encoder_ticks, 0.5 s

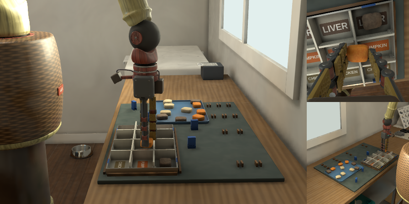R joints 28 33 42 83 1 22 -23, 509 -256 88, 0 1 -100, -10 -99 0, 40. Torso joints 423. Camera 583 -1284 487, -5 96 -28, 100 5 -2
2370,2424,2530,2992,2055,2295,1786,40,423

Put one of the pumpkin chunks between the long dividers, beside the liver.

2417,2447,2524,2971,2045,2296,1675,38,423
